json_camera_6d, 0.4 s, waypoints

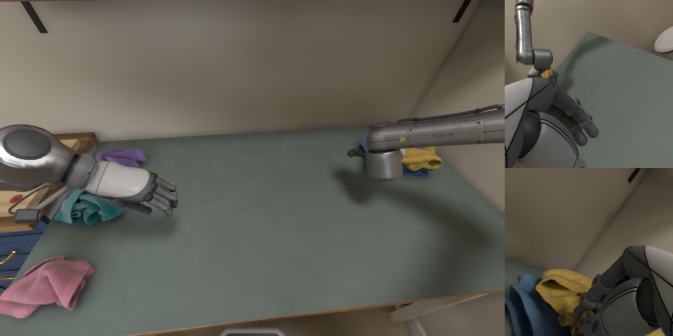R 460 -54 732, 37 27 89, 55 -84 2, 0, tips 18 47 133, 25 58 136, 6 58 134, -11 53 132. L -216 94 477, 15 55 82, -99 10 11, 35, tips 14 -25 134, 25 -76 136, 6 -76 136, -11 -77 132. Base. Head 0 46. Camera 1342, 0 -69 -72
{"right": {"position": [0.460, -0.054, 0.732], "rotation": [-0.749, -0.481, 0.456, 0.550, -0.835, 0.021], "gripper": 0.000, "thumb": [0.018, 0.047, 0.133], "index": [0.025, 0.058, 0.136], "middle": [0.006, 0.058, 0.134], "ring": [-0.011, 0.053, 0.132]}, "left": {"position": [-0.216, 0.094, 0.477], "rotation": [0.022, 0.828, -0.561, -0.988, 0.102, 0.112], "gripper": 0.035, "thumb": [0.014, -0.025, 0.134], "index": [0.025, -0.076, 0.136], "middle": [0.006, -0.076, 0.136], "ring": [-0.011, -0.077, 0.132]}, "base": [0.000, 0.000, 0.000], "head": [0.001, 0.801]}

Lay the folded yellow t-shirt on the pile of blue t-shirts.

{"right": {"position": [0.454, -0.052, 0.725], "rotation": [-0.746, -0.483, 0.458, 0.552, -0.833, 0.020], "gripper": 0.000, "thumb": [0.022, 0.079, 0.115], "index": [0.021, 0.036, 0.125], "middle": [0.006, 0.047, 0.129], "ring": [-0.011, 0.052, 0.132]}, "left": {"position": [-0.216, 0.094, 0.478], "rotation": [0.022, 0.828, -0.561, -0.988, 0.103, 0.112], "gripper": 0.035, "thumb": [0.015, -0.026, 0.135], "index": [0.025, -0.076, 0.136], "middle": [0.006, -0.076, 0.136], "ring": [-0.012, -0.076, 0.132]}, "base": [0.000, 0.000, 0.000], "head": [0.002, 0.800]}
